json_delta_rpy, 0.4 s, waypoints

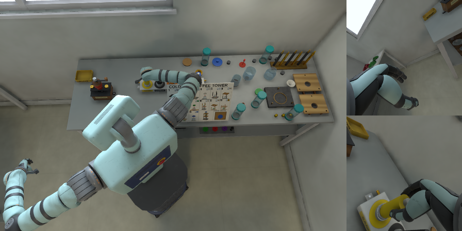R 483 -375 134, 2 -3 -100, 92 -40 3, 38, tips 18 12 105, 17 63 106, 2 63 105. L 435 492 141, 0 0 -100, -99 13 0, 51, tips 13 -8 105, 18 -71 106, 4 -71 105. Base. Camera -284 33 1419, 30 -26 -92, -66 -75 -1

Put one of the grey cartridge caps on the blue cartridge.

{"right": {"position": {"x": -0.3, "y": -0.8, "z": 19.8}, "grip": 0.62, "thumb": {"thumb_x": -5.2, "thumb_y": -3.0, "thumb_z": 0.1}, "index": {"index_x": 0.0, "index_y": 7.8, "index_z": 0.1}, "middle": {"middle_x": 1.6, "middle_y": 6.8, "middle_z": 0.0}}, "left": {"position": {"x": 0.2, "y": -0.3, "z": -0.1}, "thumb": {"thumb_x": 0.1, "thumb_y": -0.1, "thumb_z": 0.0}, "index": {"index_x": 0.0, "index_y": -0.6, "index_z": 0.0}, "middle": {"middle_x": 0.0, "middle_y": -0.1, "middle_z": 0.0}}}
